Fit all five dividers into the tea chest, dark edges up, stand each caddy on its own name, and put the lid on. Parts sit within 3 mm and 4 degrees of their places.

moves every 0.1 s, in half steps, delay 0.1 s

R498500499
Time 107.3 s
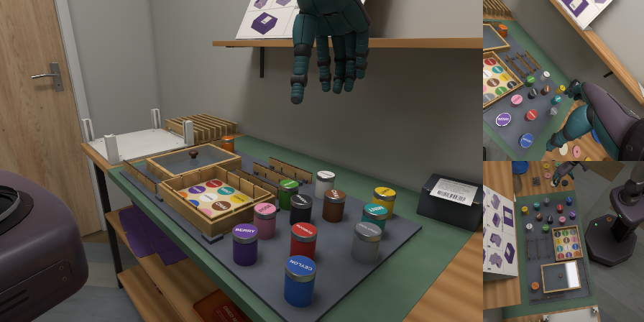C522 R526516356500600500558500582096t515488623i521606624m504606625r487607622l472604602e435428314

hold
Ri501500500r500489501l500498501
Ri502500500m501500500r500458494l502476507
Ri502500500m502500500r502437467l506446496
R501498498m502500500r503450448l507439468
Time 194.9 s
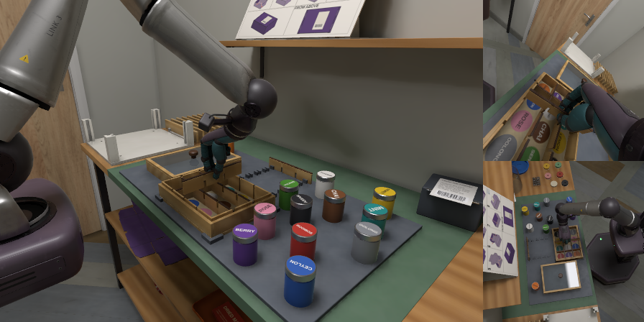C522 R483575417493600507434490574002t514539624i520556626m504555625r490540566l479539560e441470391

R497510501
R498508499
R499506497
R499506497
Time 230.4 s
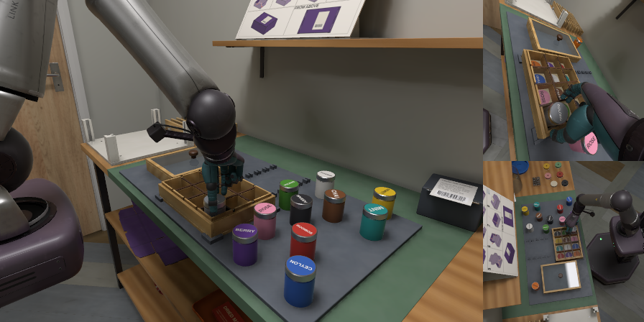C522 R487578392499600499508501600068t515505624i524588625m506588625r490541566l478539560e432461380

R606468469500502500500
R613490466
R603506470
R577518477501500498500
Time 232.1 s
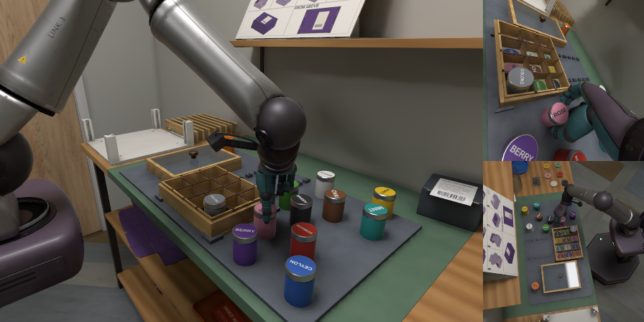C522 R513581386500600500509500600054t515512624i524581625m506581626r490540566l478539560e452473384

Rt500504500i500495500m500495500
R498500499t500504500i500495500m500495500
Rt500504500i500495500m500495500
Rt500504500i500499500m500495500
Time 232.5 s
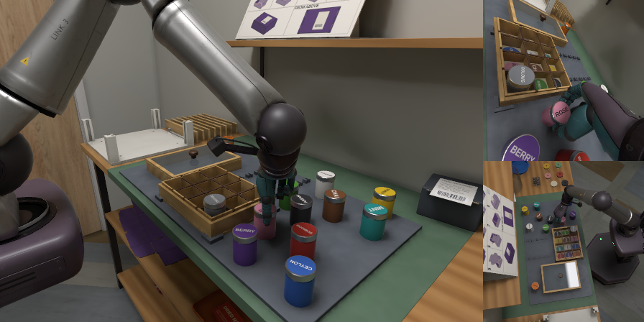C522 R513583386499600500509500600045t515516624i524576626m506575626r490540566l478539560e454474384

Rt500499500m500494500
Rt500502500i499498500m500499500
Rt501508499i499494499m500497498r500500499l501500499
Rt501515498i499493499m500496498r500500497l501500497
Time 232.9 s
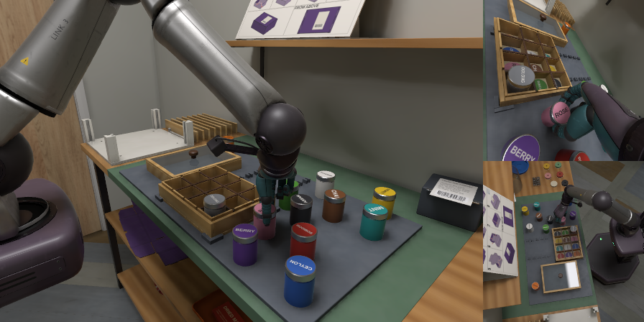C522 R513583386499600500509500600043t515515625i524575626m506572626r490540566l478539560e453474384

Rt501516498i499493499m500494498
Rt501516497i499492498m500493498r500500497l501500497
R498488499r500500497l501501497
R498468499
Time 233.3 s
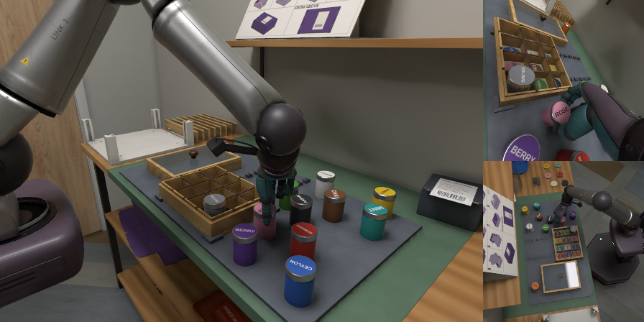C522 R513583386499600500509500600040t515518624i524574625m506572625r490540562l479539556e454474384

R498434499i499491499r500500497l500500498
R498400499r500501497l500500498
R485380505
R462376516
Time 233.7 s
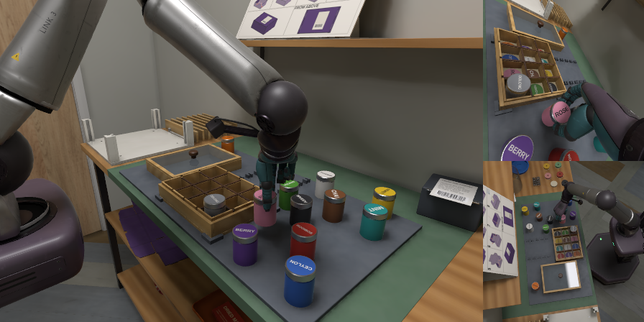C522 R513572386500600500509500600040t515518624i524574625m506572625r490541559l479540553e449471383

R425398534500500500500r500501498l500501498
R389436551
R365470563
R352492569500500500500r500501499l500501499
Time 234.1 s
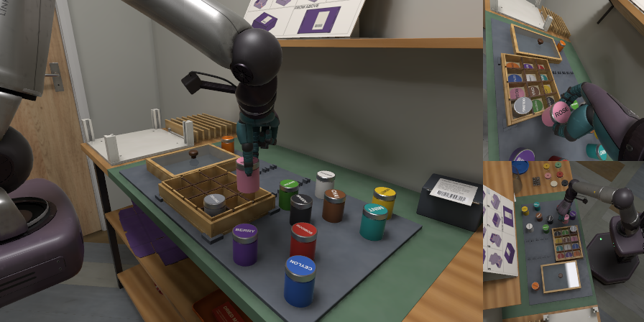C522 R501557391500600500509500600040t515518624i524574626m506572625r490542557l478541551e432460377

R362512563
R386538552
R420556535
R455560519
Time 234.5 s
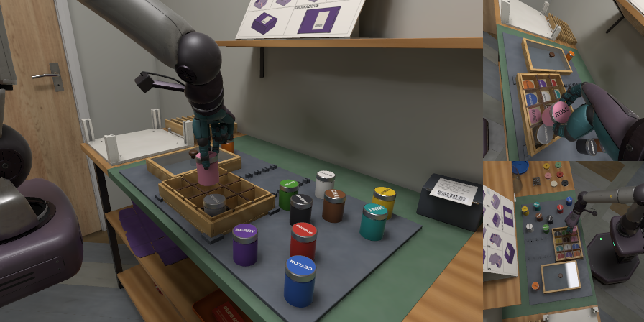C522 R480560401500600500509500600040t515518624i524574626m506572625r490542556l478542551e414454364

R481548507
hold
R498512499
hold
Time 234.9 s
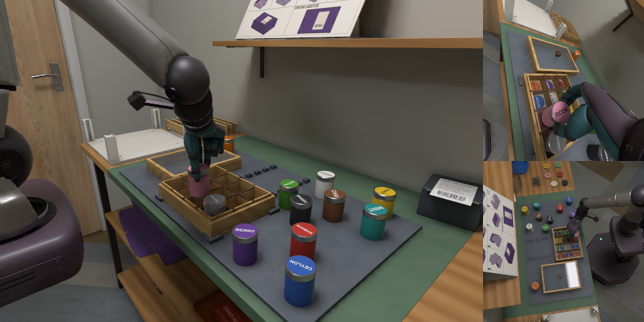C522 R477567403500600500509500600040t515518624i524574626m506572625r490542556l478542551e415454367

hold
hold
R503506499498500503500
R504516500496498507500
R506534499495498509500
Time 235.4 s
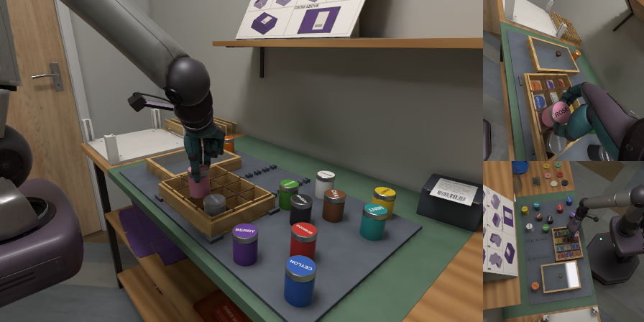C522 R477568403499600500509500600040t515518624i524574626m506572625r490542556l478542551e416455368

R506550499496500507500
R503558499
R501556498
R499546497
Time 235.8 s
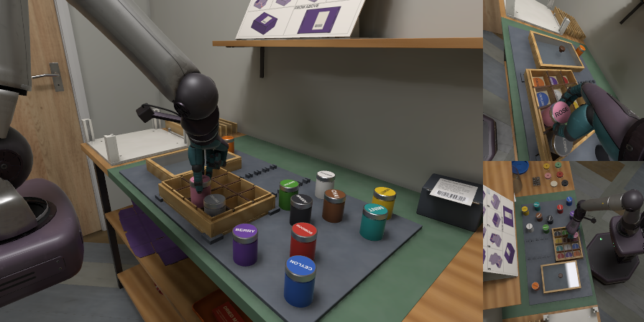C522 R477575403496600497509503600040t515518624i524574626m506572625r490542556l478542551e421458376

R499534497
R499520497
R498510499
hold
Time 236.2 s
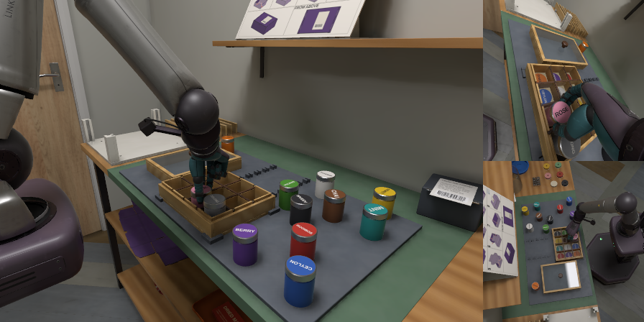C522 R478581403496600497509503600040t515518624i524574625m506571625r490542556l478542551e426460381

hold
hold
R499498497m500495499
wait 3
R498500499t501514498i500493499
Rt500506499i500497499m500498499
R498502499t500499500i500501500m500501500
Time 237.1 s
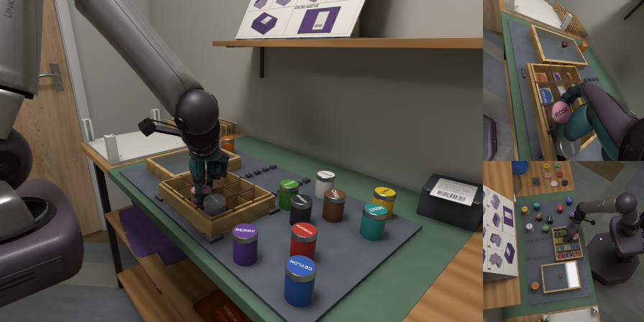C522 R478581403496600497509503600040t515517624i524574626m506571625r490542556l478542551e426460381

Rt500497500i499503500m500503500
Rt500496500i499504500m500505500
Rt501488500i500513500m500515500r500498502l500499501
Rt501490500i500512500m500514500r500498506l501498505
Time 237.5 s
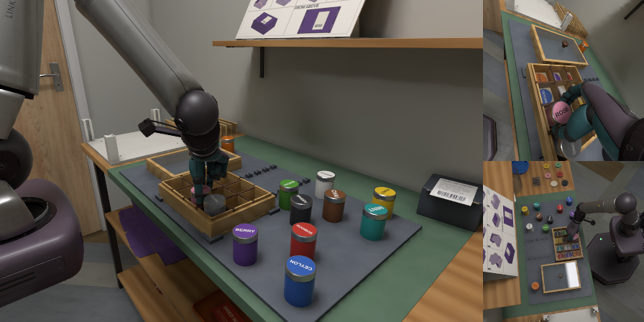C522 R477581403496600497509503600048t514514624i523578625m506576625r490542556l478542551e426460381

Rl500499504
Rt500499500l501498504
Rr500500502l500499504
Rr500500502l501499504
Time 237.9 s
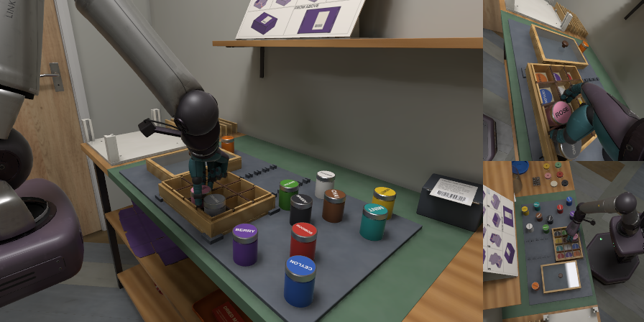C522 R477581403496600497509503600068t515505624i524588626m506588625r490540562l479539556e426460381

Rr500500502
R499498497r500500502
R499482497r500500502
R499462497r500500502
R513438480
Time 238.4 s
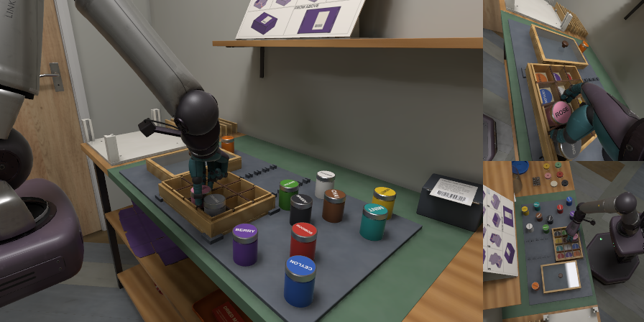C522 R477581403496600497509503600068t515505624i524588626m506588625r490540565l479539559e426460381

R533426454
R561438420501500498500
R584462390
R597484369501500498500
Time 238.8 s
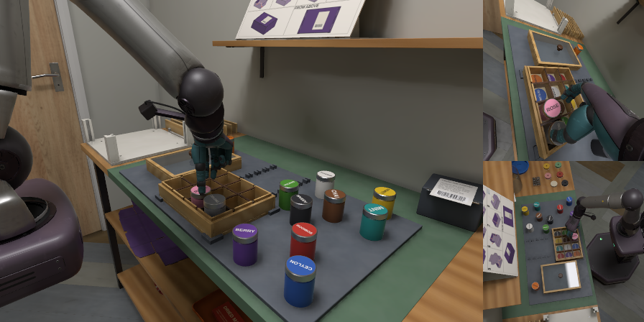C522 R482571398496600498509503600068t515505624i524588626m506588625r490540566l479539559e422457375

R605496360501500498500
R604498358502500497500
R605500356
R605500356502500497500
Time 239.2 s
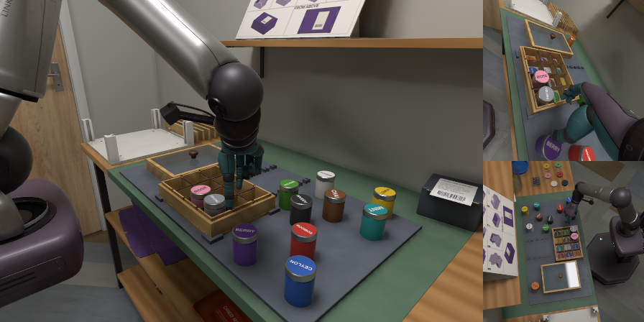C522 R498569377497600498509502600068t515505624i524588626m506588625r490540566l479539559e437462377

R604500358502500497500
R599506366
R588516380
R566528409
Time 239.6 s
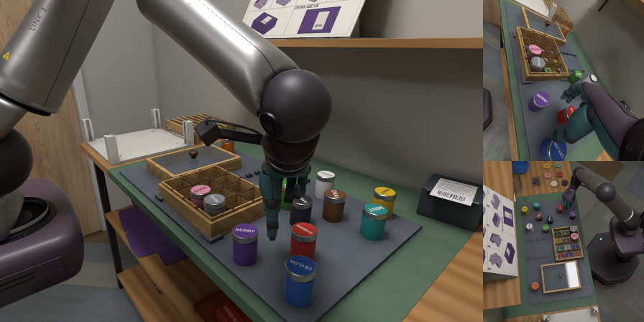C522 R515569355499600500509500600068t515505624i524588626m506588625r490540566l479539559e457472372

R540538443499500497500
R518534471
hold
hold
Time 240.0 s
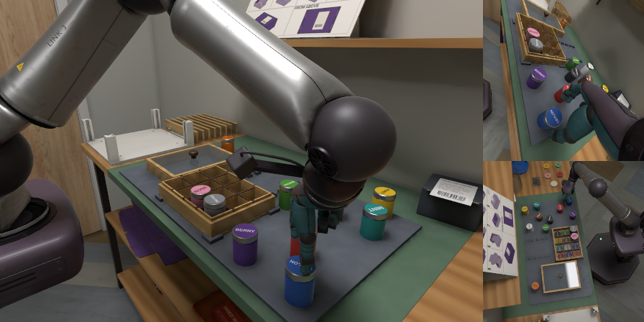C522 R524574343500600500508500600068t515505624i524588626m506588625r490540566l479539559e468480366

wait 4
R497498501
hold
hold
R497498501
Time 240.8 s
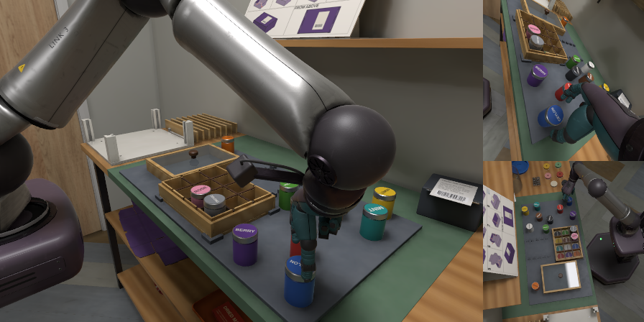C522 R524575343500600500509500600068t515505624i524588626m506588625r490540566l479539559e469480366

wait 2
R497514501t500505500i500496500m500495500
R497530501502500501500
R497542501t500505500i500495500m500495500
R498542499t500505500i500495500m500495500
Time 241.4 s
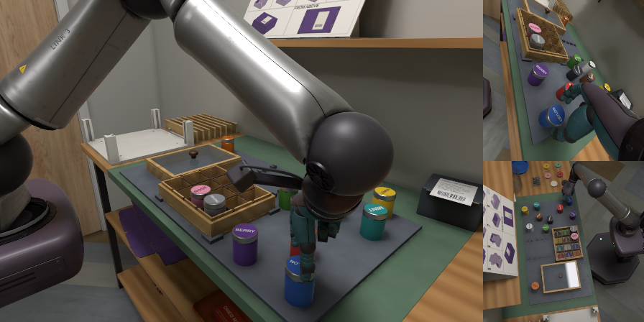C522 R524578343500600500508500600060t515509624i523585625m506584625r490540566l479539559e469481366

R498528499i500495500m500495500
Rt500504500i500495500m500495500
R497504501t500504500i500495500m500495500
Rt500504500i500495500m500495500
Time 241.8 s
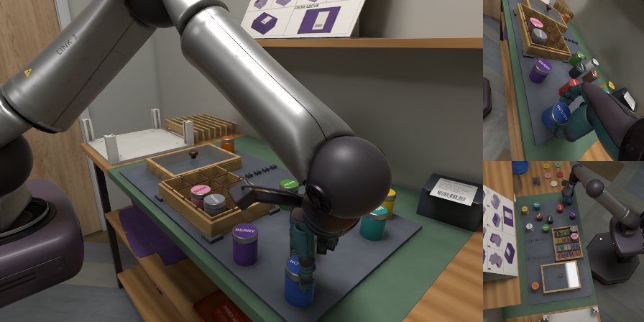C522 R524582343500600500508500600050t515514624i523579626m506578625r490540566l479539559e472483366

Rt500504500i500495500m500495500
Rt500499500i500495500m500495500
Ri500499500m500495500
Rt500506499i500498499m500499499
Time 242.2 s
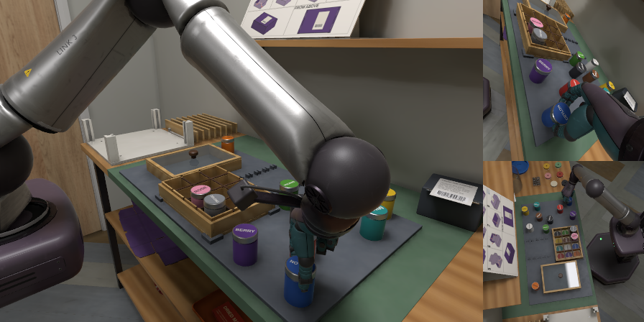C522 R524582343500600500509500600044t515514624i524574626m506573625r490540566l479539559e472484366

Rt501513498i500497499m500498499r500500497l500501498
Rt501518498i499494499m500496499l501500497
Rt501515498i499493499m500494499r500500497l501500497
Ri499491499m500493498r500500497l501500497
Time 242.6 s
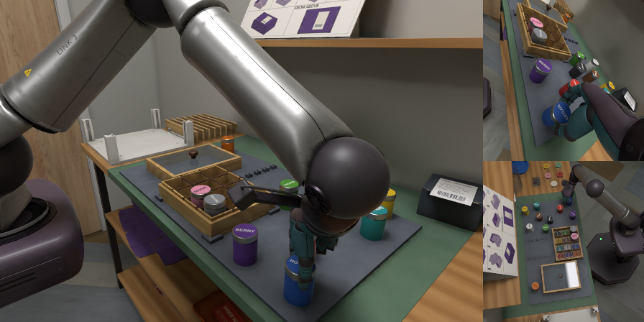C522 R524582343500600500509500600042t515518624i524575625m506574625r490540563l479539557e472484366

R498488499m500492498
R498468499r500500497l500500498
R498438499r499500497l500500498
R497404501
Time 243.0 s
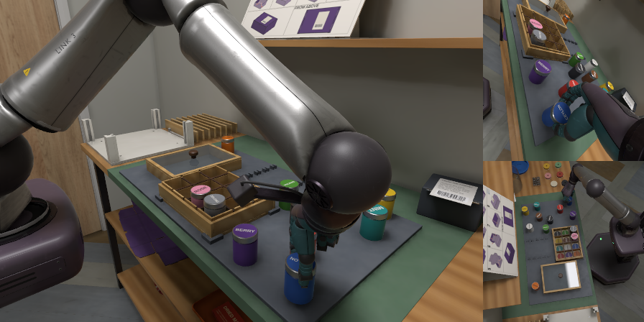C522 R524580343500600500509500600041t515517624i524574626m506573625r491540560l479539554e471483366

R491382511r500501497l500501498
R478372529
R454392556
R428430587
